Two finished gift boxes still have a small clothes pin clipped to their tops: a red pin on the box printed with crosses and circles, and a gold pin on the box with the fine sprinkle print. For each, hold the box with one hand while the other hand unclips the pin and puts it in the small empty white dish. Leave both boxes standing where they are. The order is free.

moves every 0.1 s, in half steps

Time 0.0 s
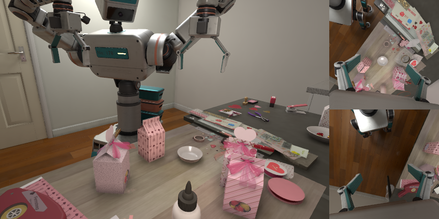C519 R410519433500600500592500461144e343463483 L535521421500600500592500461144e569448498

R500500500500500500474 L500500500500500500462
R503504497500504497500 L493502493e505506489
R505508491501508493500 L483506484500498500500e512514470
R511518483501516487500 L465512464500496500500e515524440
R516526471504524481500 L448518448500492500500e510526413
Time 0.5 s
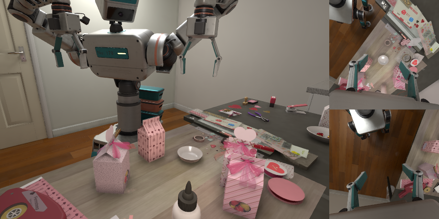C519 R411521432504600500590496456118e342465483 L531522418500600500592500462106e570450494

R523534464504530476500 L430522431500490500500e490512397
R526538458505534472500 L418526420500488500500e478510383
R527540457505538469500 L413528415499488501500e465508379
R527540457503538467500 L410530412499488501500e451500383
R528542455503540467500 L408530411499488501500e446506386
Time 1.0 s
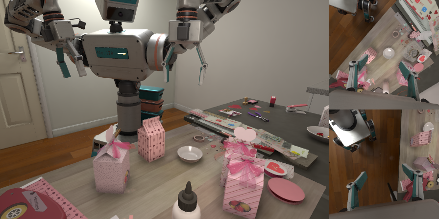C519 R417529424524597500574482435118e338477478 L515527402501600501595499469106e566451471

R528540455503540467500 L405530411499488501500e441512387
R527542457505540466500 L404530409497488503500e441522387
R528542455505540466500 L405530408497488503500e439528390
R528542455503538467500 L407530409497488503500e439540393
R528542455503538467500 L405530411499488501500e437550394
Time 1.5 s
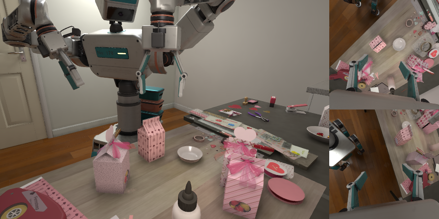C519 R422537415544590494548471418118e333493475 L497533384501600501597499478106e553454448

R527542454503540467500 L407532409499488501500e435558397
R527540454503540467500 L405530408499488501500e431564402
R528540455503540467500 L407528409497486503500e427566409
R528540455503538467500 L407530409497486503500e415568412
R526540455505538469500 L410530412497488500500e413566423
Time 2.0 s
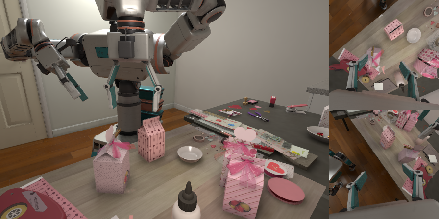C519 R428545406559578482517466408118e330509474 L479539366500600501599500487106e538466428

R524538457505536469500e496554502 L413530418497488500500e412568430
R522532463503532473500e496566507 L426522430e423562444
R518524473501526479500 L443518447499492501500e435548461
R512520481501518484500 L462514464e455534474
Le476516488
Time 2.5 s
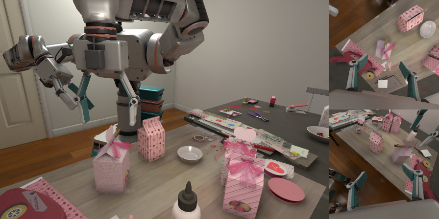C519 R432551399567569472494467406118e329521476 L466543354500600501600500492106e522477417

hold
hold
hold
L499502499
hold
